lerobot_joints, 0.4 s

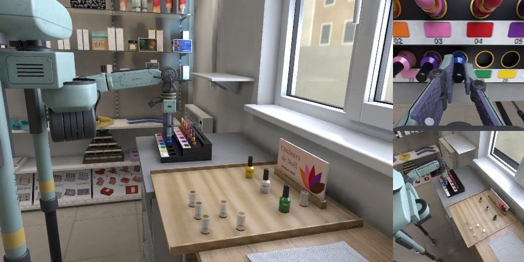R joints -104 97 82 101 -98 -97 2, 530 402 77, 0 0 -100, 0 -100 0, 14. Torso joints 610. Base. Camera 390 -801 402, 21 95 -25, 98 -21 2
{"j1.pos": -104.0, "j2.pos": 96.5, "j3.pos": 81.5, "j4.pos": 101.0, "j5.pos": -98.0, "j6.pos": -96.8, "j7.pos": 2.0, "grip.pos": 11, "t1.pos": 609.8, "forward.pos": 0.0, "left.pos": 0.0, "turn_left.pos": 0.0}

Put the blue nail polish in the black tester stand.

{"j1.pos": -104.0, "j2.pos": 96.2, "j3.pos": 81.8, "j4.pos": 101.2, "j5.pos": -97.7, "j6.pos": -96.6, "j7.pos": 1.4, "grip.pos": 29, "t1.pos": 609.8, "forward.pos": -0.1, "left.pos": 0.0, "turn_left.pos": 0.0}
